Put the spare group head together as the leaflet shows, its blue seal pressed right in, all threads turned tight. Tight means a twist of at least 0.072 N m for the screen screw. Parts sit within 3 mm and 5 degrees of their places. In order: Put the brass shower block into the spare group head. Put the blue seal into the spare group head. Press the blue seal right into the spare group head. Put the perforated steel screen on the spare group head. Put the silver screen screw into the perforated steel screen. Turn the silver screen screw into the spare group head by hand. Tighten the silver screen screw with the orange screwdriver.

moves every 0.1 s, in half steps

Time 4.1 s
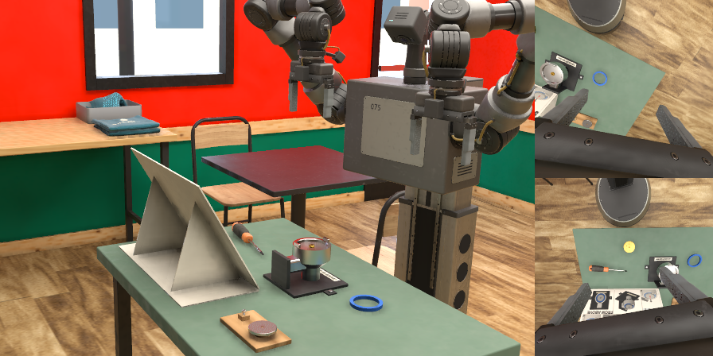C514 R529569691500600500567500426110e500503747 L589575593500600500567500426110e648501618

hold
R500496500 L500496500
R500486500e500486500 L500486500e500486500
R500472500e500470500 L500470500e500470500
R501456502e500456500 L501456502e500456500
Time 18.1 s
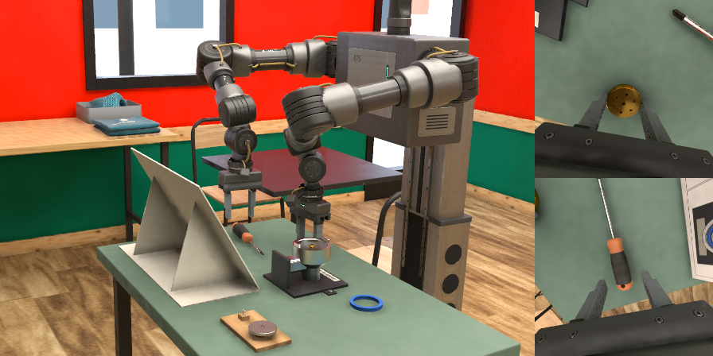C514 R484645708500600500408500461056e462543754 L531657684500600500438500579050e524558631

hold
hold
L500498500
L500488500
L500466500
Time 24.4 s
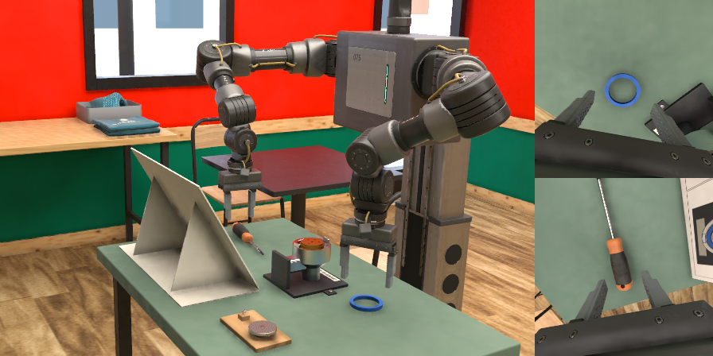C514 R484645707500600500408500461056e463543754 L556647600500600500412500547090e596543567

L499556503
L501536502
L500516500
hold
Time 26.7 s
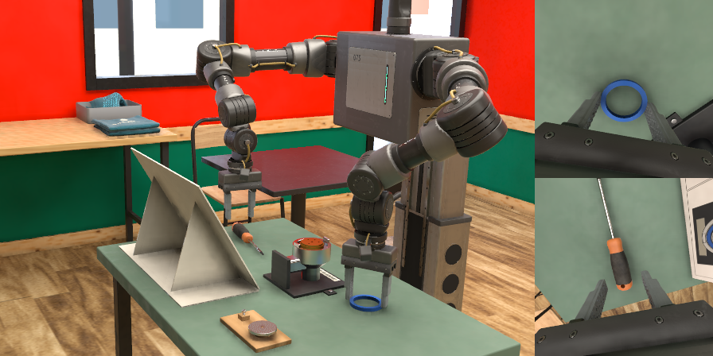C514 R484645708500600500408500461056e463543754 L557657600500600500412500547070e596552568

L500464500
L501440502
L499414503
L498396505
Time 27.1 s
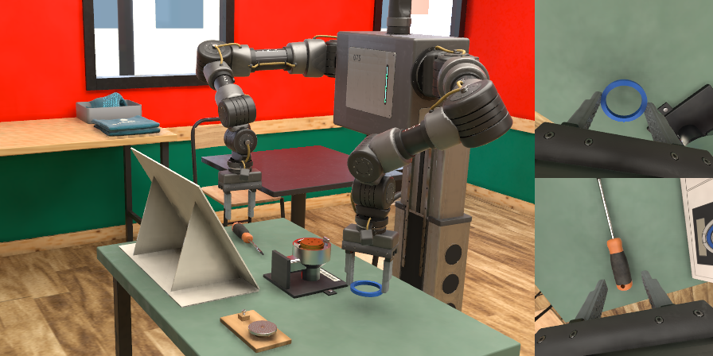C514 R484645707500600500408500461056e463543754 L557646600499600500412499547070e598546567

Re499500498 L485396517e489438500
L466410539e453440507
L445436562
L430470579
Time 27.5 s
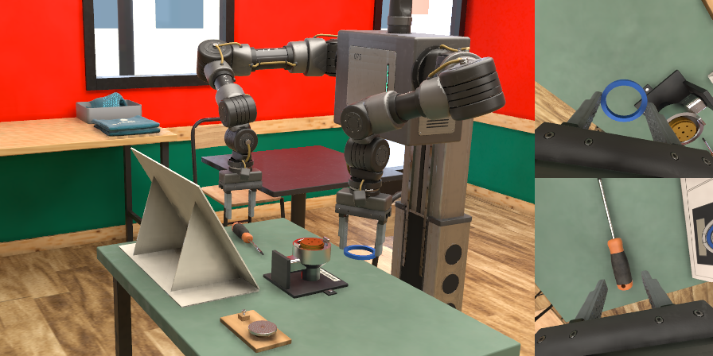C514 R484645707500600500408500461056e463542754 L552629607499600500412499547070e591535568

L424496585
L421508589
L427510582e388504554
L436508574e403500555
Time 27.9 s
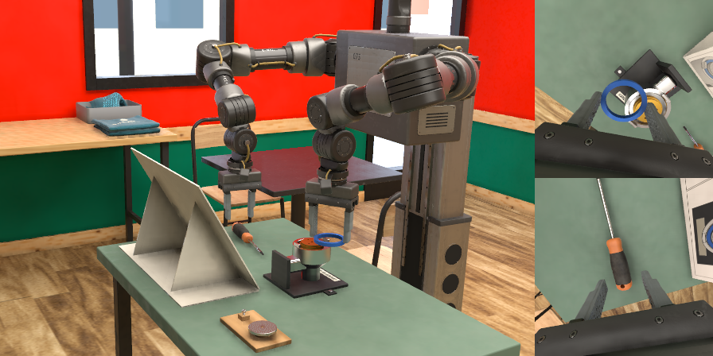C514 R484645708500600500408500461056e463543754 L536629623500600500412500547070e567535578

L451506557
L466502539
L481504522
hold
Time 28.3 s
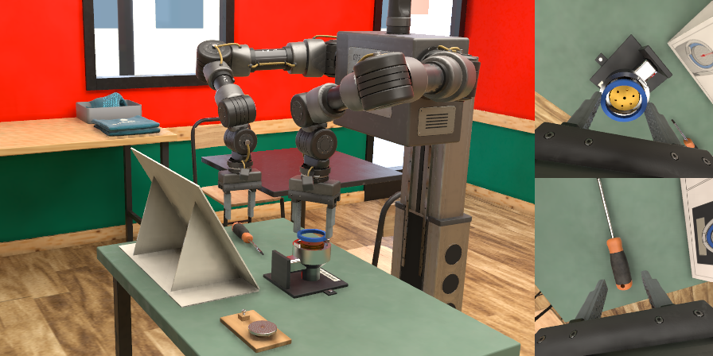C514 R484645708500600500408500461056e463543754 L529630632500600500412500547070e556535584

hold
hold
hold
L500508500
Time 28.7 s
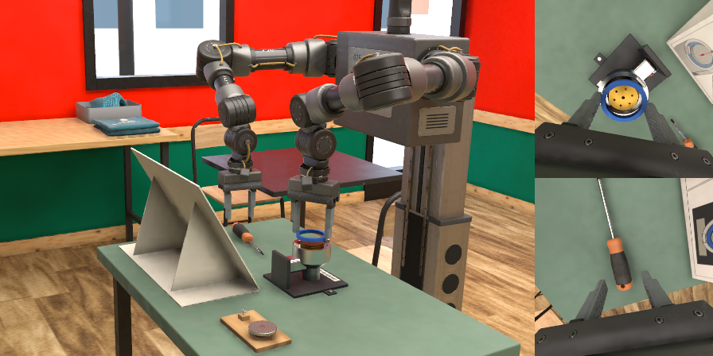C514 R484645708500600500408500461056e463543754 L529630632500600500412500547070e556536584

L502518499
L503524501
L502522499
L500520500
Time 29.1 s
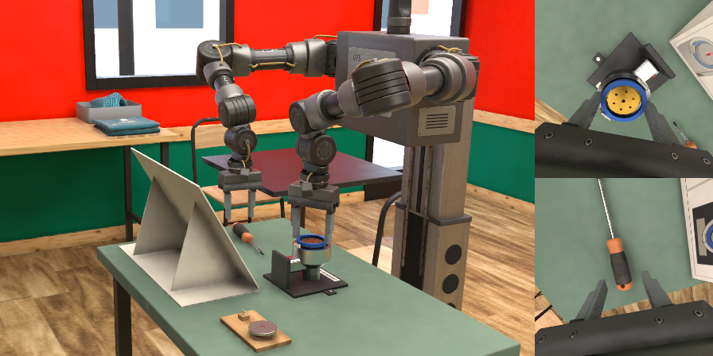C514 R484645708500600500408500461056e463543754 L529634632500600500412500547070e556539585

L500516500
hold
hold
hold
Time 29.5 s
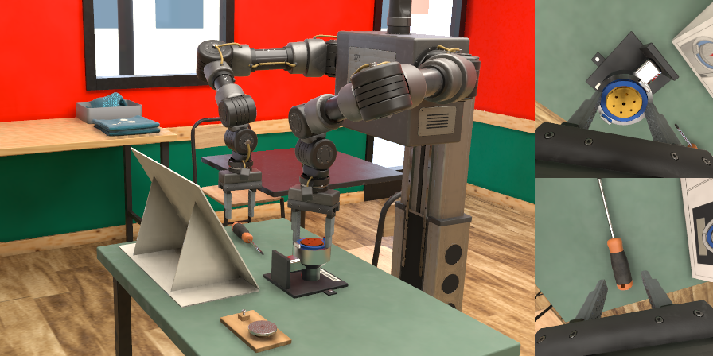C514 R484645708500600500408500461056e463543754 L529636632500600500412500547070e556540585

hold
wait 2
L500502500500500500514
L500500500500500500510
hold
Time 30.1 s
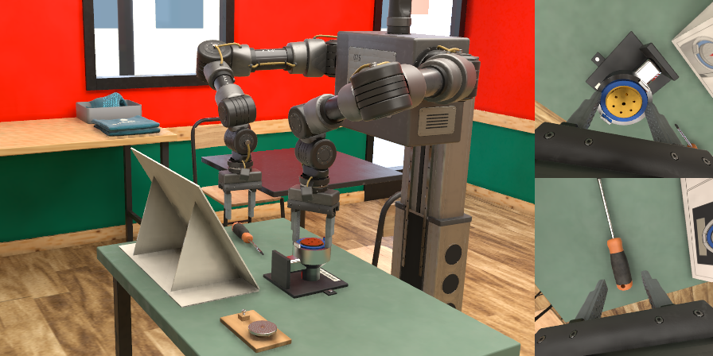C514 R484645708500600500408500461056e463543754 L529636632500600500412500547078e556540585

hold
hold
L500494500
L502488499
L500488500
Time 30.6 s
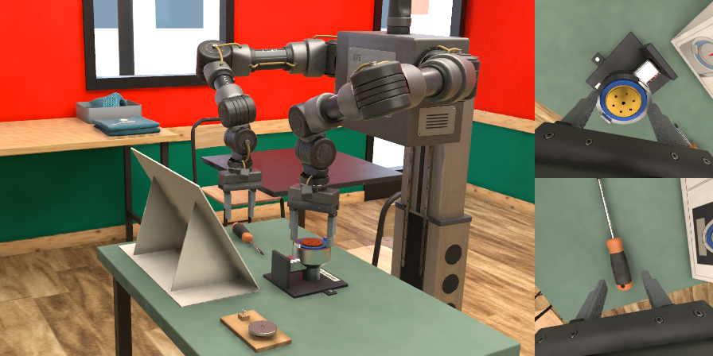C514 R484645708500600500408500461056e463543754 L529635632500600500412500547080e556539585

L500494500
hold
hold
L500500500500500500480
hold
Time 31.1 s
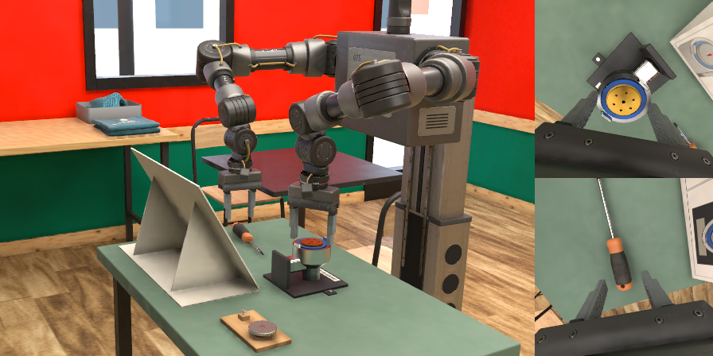C514 R484645708500600500408500461056e463543754 L529634632500600500412500547080e556539584

hold
hold
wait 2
L500502500
L500510500
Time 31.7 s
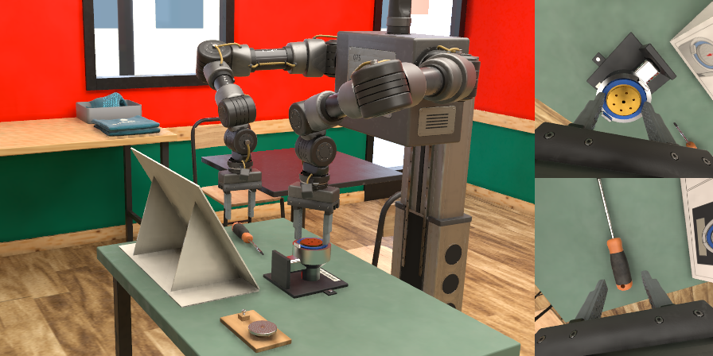C514 R484645708500600500408500461056e463543754 L529634632500600500412500547060e556539584

L500516500
L502518499
L502516499
hold
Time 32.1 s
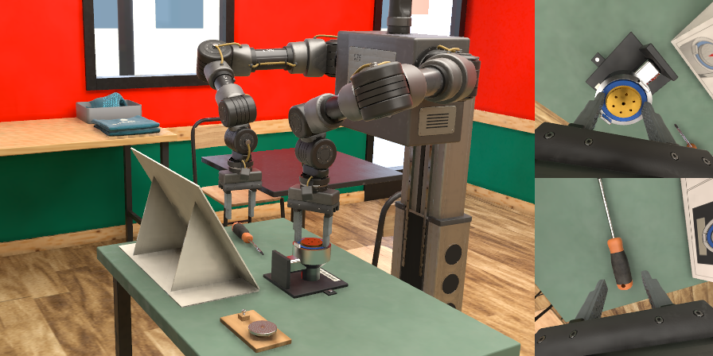C514 R484645708500600500408500461056e463543754 L529635632500600500412500547060e556540585

hold
L502506499500500500500
L502494499
L499468496
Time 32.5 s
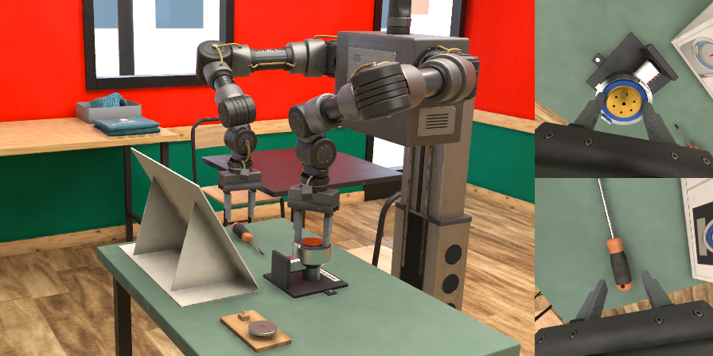C514 R484645708500600500408500461056e463543754 L529635632500600500412500547060e556540585

L495444487500500500514
L483444457
L472466427e541468473
L462488401e545482472
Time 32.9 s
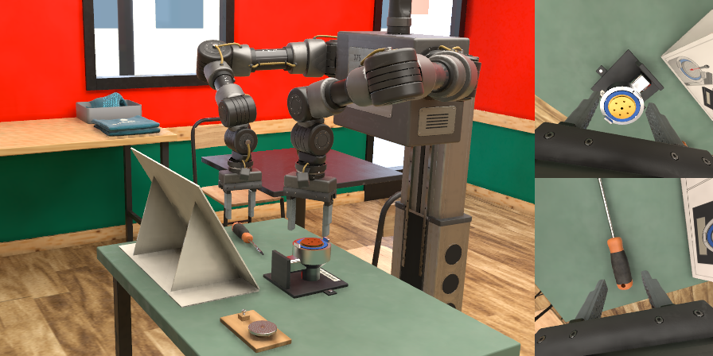C514 R484645708500600499408500461056e462543754 L525626622500600500412500547074e561533581

L458500396e536492477
L459506394e530500482
L458510398e517504489
L459514400e507508495
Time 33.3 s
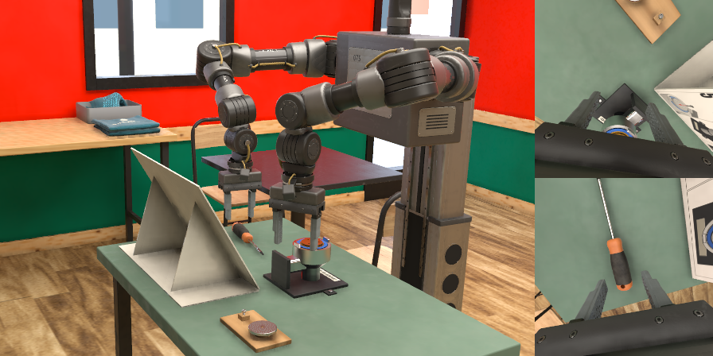C514 R484645708500600500408500461056e462543754 L517627602500600500412500547074e566533578

L459518400e496510501
L460526397
L458530396
L459532400
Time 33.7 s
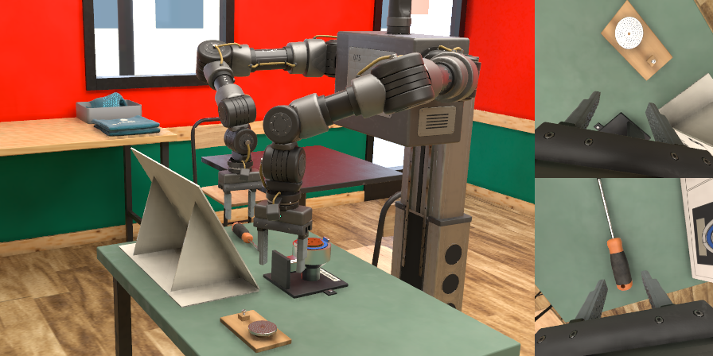C514 R484645707500600500408500461056e463543754 L509632581500600500412500547074e564535579

L460534402
L461538404
L464546411
L471554432
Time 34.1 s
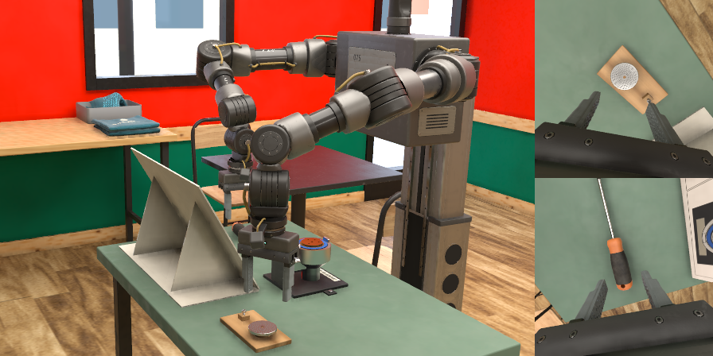C514 R484645708500600500408500461056e463543754 L502640563500600501412500547074e555543585

L480560454
L489552476
L495538491
L498518501
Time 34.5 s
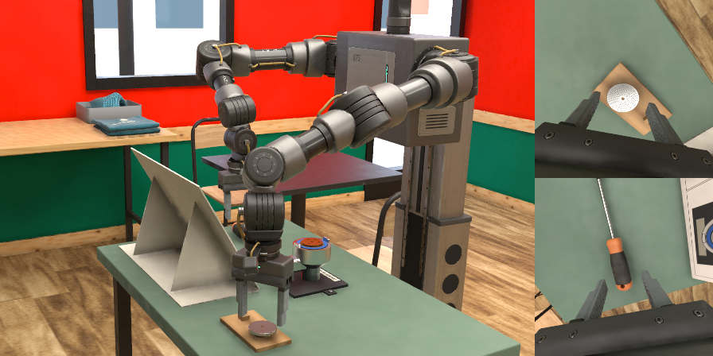C514 R484645708500600500408500461056e463543754 L500649558500600500412500547074e547554593

hold
hold
hold
L502508499
L504516500
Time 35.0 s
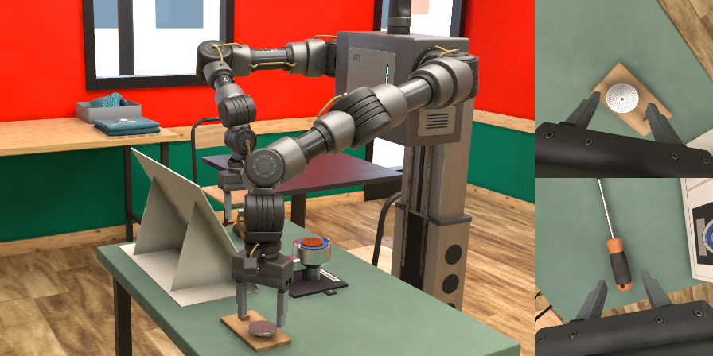C514 R484645708500600500408500461056e463543754 L500650559500600500412500547074e547555593

L504522500
L503520501
L500512500
hold
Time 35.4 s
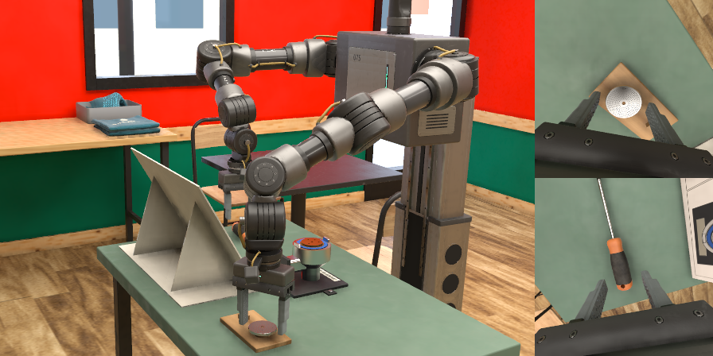C514 R484645708500600500408500461056e463543754 L501653559500600500412500547074e547558594

hold
hold
L500500500500500500471
hold
hold
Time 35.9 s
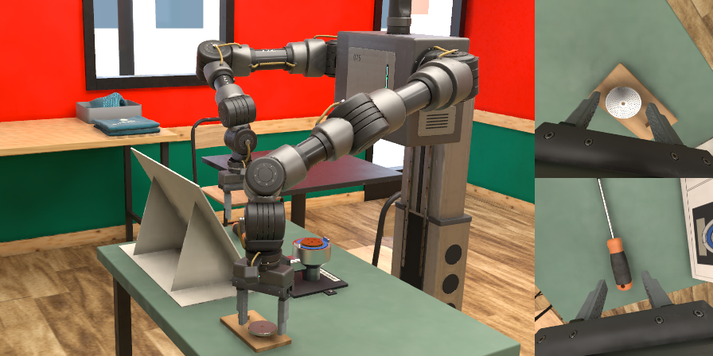C514 R484645708500600500408500461056e462543754 L500653559500600500412500547070e546558595

hold
hold
hold
L502494499
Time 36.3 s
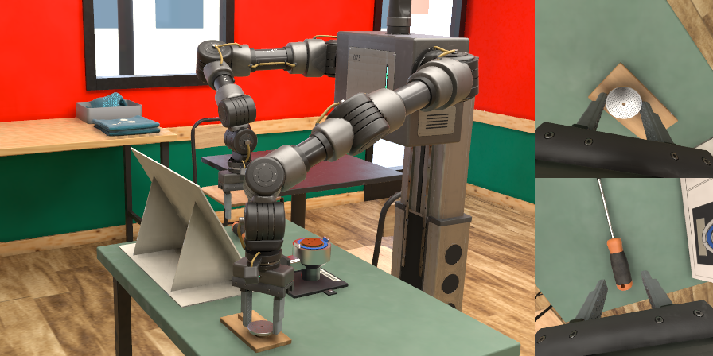C514 R484645708500600500408500461056e463543754 L500653559500600500412500547055e546558595

L500484500
L501464504
L504440509
L513430529
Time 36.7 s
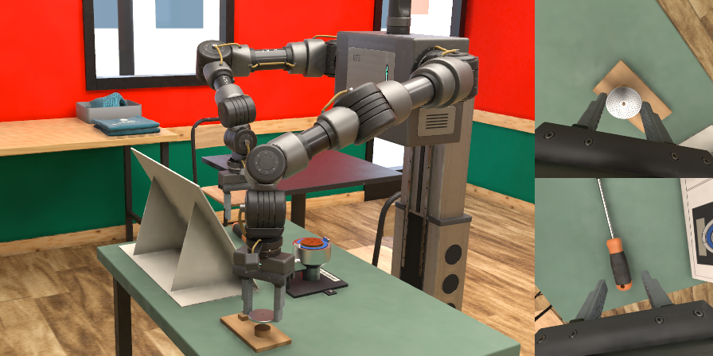C514 R484645708500600500408500461056e463543754 L501645560500600499412500547055e549552591

L525432559e559424443
L534444588e565438447
L539456601e557450459
L541466606
